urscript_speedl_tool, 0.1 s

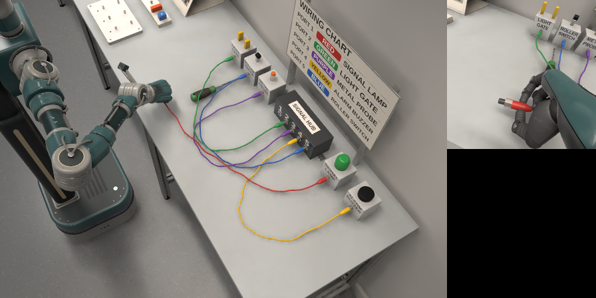R -237 1245 974, -21 92 32, 84 0 54, 2, tips 18 34 106, 20 58 107, 7 45 63, -10 42 56, -22 42 51. Base. Camera 1300, 0 86 52, 100 0 0

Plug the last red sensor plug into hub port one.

speedl(in_tool([-0.097, 0.100, -0.053, -0.27, 0.00, 0.65]), a=5)
rq_move(253)
set_thumb([0.000, 0.000, 0.000])
set_index([0.000, 0.000, 0.000])
set_middle([0.000, 0.000, 0.000])
set_ring([0.000, 0.000, 0.000])
set_little([0.000, 0.000, 0.000])
set_base([0.000, 0.000, 0.00])
